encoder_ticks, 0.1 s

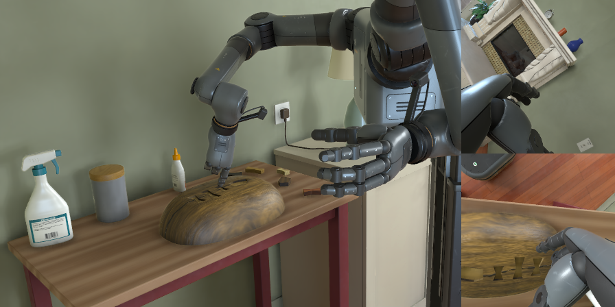R joints 85 44 -90 101 -114 85 159, 483 -113 202, 31 -81 -50, 12 56 -82, 70, tips 17 -13 122, 29 104 124, 6 44 76, -13 40 68. L joints 165 72 86 142 -56 -101 -75, 236 511 421, 100 5 3, 5 -100 7, 96, tips 17 13 122, 29 -106 123, 6 -107 125, -18 -107 121. Torso joints 712. Base. Camera 272 1251 649, 12 -95 -29, -99 -11 -7
3010,2545,1023,3193,754,3017,3860,70,17,-13,122,29,104,124,6,44,76,-13,40,68,3926,2862,3032,3662,1409,894,1196,96,17,13,122,29,-106,123,6,-107,125,-18,-107,121,712,0,0,2048

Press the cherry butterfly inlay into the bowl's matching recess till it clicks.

3010,2545,1023,3193,754,3017,3860,71,17,-13,122,29,106,124,6,43,75,-13,40,68,3926,2862,3032,3662,1409,894,1196,96,17,13,122,29,-106,124,6,-107,125,-18,-107,121,712,0,0,2048
